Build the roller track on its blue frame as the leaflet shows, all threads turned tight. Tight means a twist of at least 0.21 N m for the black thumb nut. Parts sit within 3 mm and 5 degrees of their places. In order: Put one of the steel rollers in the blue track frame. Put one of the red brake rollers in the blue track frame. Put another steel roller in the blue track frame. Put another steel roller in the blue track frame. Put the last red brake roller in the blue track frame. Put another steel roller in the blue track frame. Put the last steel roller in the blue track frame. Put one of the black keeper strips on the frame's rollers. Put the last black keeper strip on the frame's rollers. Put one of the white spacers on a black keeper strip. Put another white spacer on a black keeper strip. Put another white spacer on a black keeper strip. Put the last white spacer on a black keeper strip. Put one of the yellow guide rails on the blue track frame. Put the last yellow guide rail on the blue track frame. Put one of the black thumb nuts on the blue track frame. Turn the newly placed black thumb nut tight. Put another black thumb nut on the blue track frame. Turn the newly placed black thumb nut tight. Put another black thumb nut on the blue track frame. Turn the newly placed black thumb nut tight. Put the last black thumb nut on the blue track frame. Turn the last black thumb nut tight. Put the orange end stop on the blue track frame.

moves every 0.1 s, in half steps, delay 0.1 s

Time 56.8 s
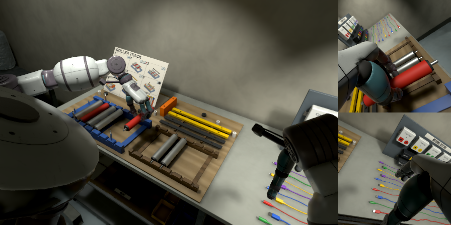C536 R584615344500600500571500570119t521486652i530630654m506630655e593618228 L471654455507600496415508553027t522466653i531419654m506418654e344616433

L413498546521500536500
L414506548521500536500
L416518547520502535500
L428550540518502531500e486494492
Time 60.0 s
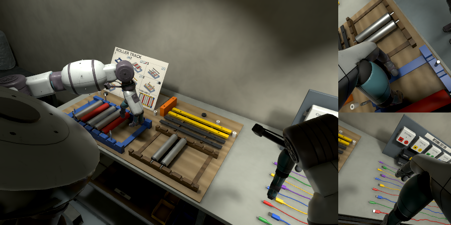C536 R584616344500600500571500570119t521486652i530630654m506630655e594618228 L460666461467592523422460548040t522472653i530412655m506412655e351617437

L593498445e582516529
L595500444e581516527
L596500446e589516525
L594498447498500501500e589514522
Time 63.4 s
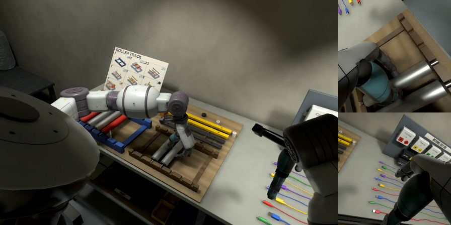C536 R584615344500600500571500570119t521486652i530630654m506630655e593618228 L517682428467592521422460549027t521467653i530419654m506418655e406633446

L456432524
L428444540
L409458554500500500500e408470501
L405466556e403470497
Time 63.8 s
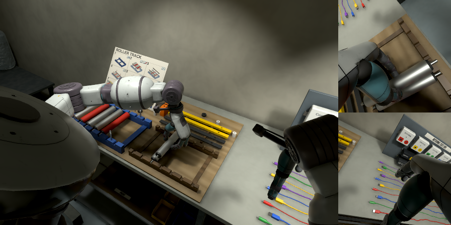C536 R584616343500600500571500570119t521486652i530630654m506630655e593618228 L509670432467592522422460549027t522467653i530419654m505419655e398628447

L404470554e407474492
L404470554e411480487
L404470554e412476484
L404472554e417474481
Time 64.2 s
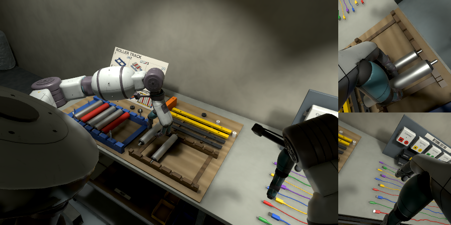C536 R584615344500600500571500570119t521486652i530630654m506630655e593618228 L490664444468592522422461549027t522467653i530419654m505419655e378622445

L404470554e418474479
L404472554e420478475
L404480554e424482473
L407492555e425480470
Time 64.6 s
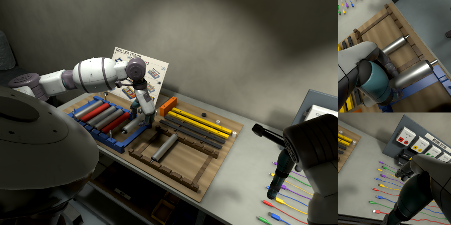C536 R584616344500600500571500570119t521486652i530630654m506630655e593618228 L470658455467592522422461549027t522467653i530419654m505419655e361618441

L419528547
L438562536
L464576521
L486570508
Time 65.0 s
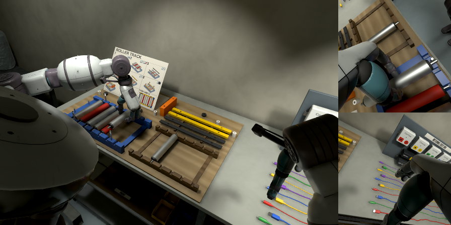C536 R584615343500600500571500570119t521486652i530630654m506630655e593618228 L453663464467592521422461549027t522467653i530419654m505419655e347615435

L500542500
L501516497
hold
hold
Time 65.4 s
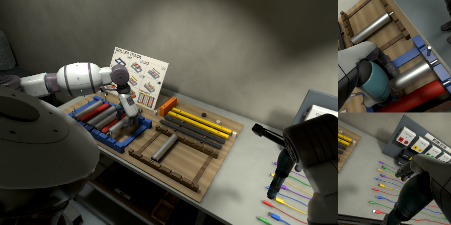C536 R584616344500600500571500570119t521486652i530630654m506630655e593618228 L451673466467592521422460549027t522467653i530419654m505419655e346617434

hold
hold
L503512501502502499500
L503526501502504499500
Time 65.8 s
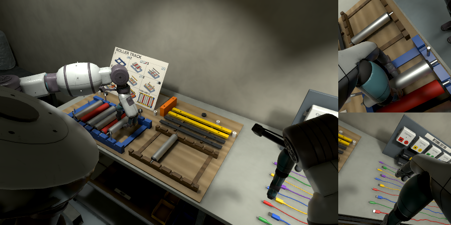C536 R584615344500600500571500570119t521486652i530630654m506630655e593618228 L451673466467592522422460549027t522467653i530419654m505419655e345617434

L502532499
L500528500t501482495i499512497m501508497
L500518500502500499500t500494499i500504499m500503499
L499512498t500501500i501500500m500499500
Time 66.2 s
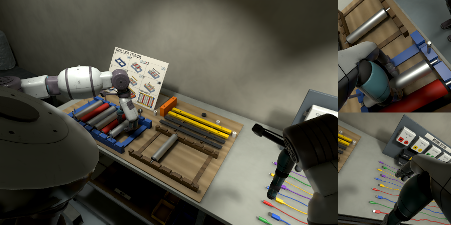C536 R584615344500600500571500570119t521486652i530630654m506630655e593618228 L451679466468592523423460550028t522467653i529419655m506419655e345618434

L501504497i500499500
L503502498i500499500m500499500
L502498499t500500499i500499500m500499500
L502490499t500502500i500497500m500497500
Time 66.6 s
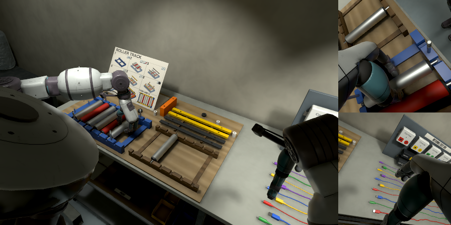C536 R584615344500600500571500570119t521486652i530630654m506630655e593618228 L452680465468592524423460550032t522469653i530417655m506417655e345618434

L502462499t500506500i500495500m500493500
L509436495t500505500m500494499
L535434480t500502500i500497500m500497499e533492518
L568454462e556502528
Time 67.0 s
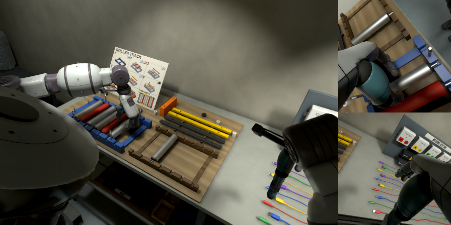C536 R584615344500600500571500570119t521486652i530630654m506630655e593618228 L453671465468592524423460550042t521474653i530412655m506411655e346617434

L592478451499500503500e576512534
L600496446
L602504445498498501500
L599504444
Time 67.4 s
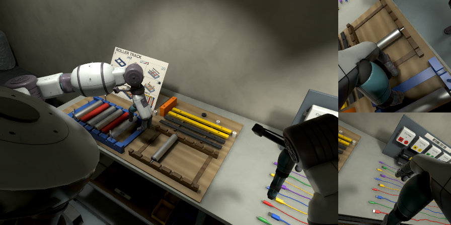C536 R584616344500600500571500570119t521486652i530630654m506630655e593618228 L471667454467591523423460550042t522473653i530412655m506411654e359619440

L599502444
L600504446e591514521
L602506445e596512518
L599508447e596512513
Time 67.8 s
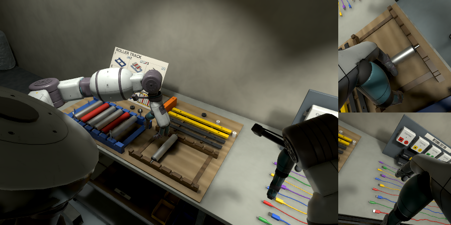C536 R584615344500600500571500570119t521486652i530630654m506630655e593618228 L492668443467592522423460549042t522473653i530411655m506411654e378624445

L579518456
L552528470500498500500
L523524484
L505508497499500498500
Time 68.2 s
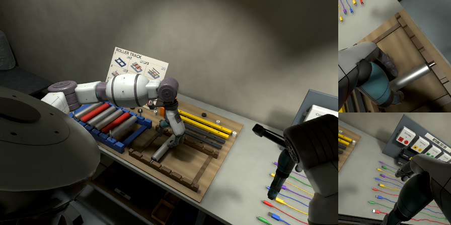C536 R584616344500600500571500570119t521486652i530630654m506630655e594618228 L506672435466591522423459549042t522473653i530411655m506411654e395627447

hold
L498500501
hold
hold
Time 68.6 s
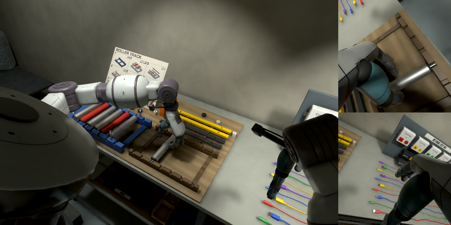C536 R584615344500600500571500570119t521486652i530630654m506630655e593618228 L506672435467592522422460549042t522473653i530411655m506411654e395628447

L500522500
L501544497
L499554498
L502546499t500498500i500503500m500502500
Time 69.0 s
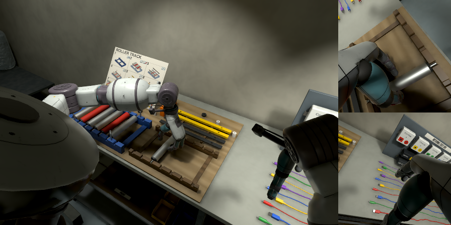C536 R584615344500600500571500570119t521486652i530630654m506630655e593618228 L506678434467592522422460549042t522473653i530411655m506411654e395629447

L500532500t500495500i500506500m500505500
L500518500t500495500i500506500
Lt500496500i500506500m500505500
L500502500t500501500i500506500m500505500
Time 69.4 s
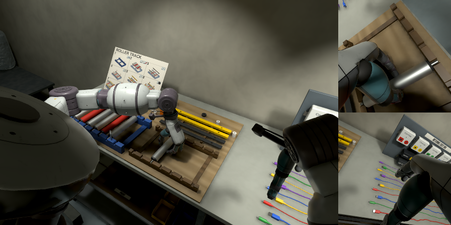C536 R584615344500600500571500570119t521486652i530630654m506630655e593618228 L506684435467592522422460549033t522469653i530417655m506415654e395632446

Li500501500m500505500
Lm500505500
L498500501t500494499i500505498m500501499
Lt501484497i500512497m500503498
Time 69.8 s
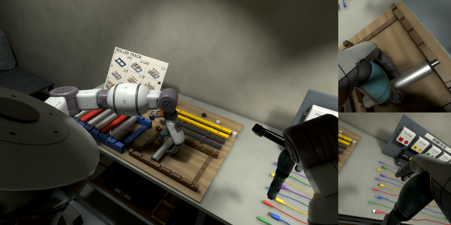C536 R584615344500600500571500570119t521486652i530630654m506630655e593618228 L507684434467592522422460549031t522471653i530419655m505420655e395633446

Lt502475494i499517495m501506497
Lt502475493i499518495m501508497
L500494500
L498482501i500518494m500508497
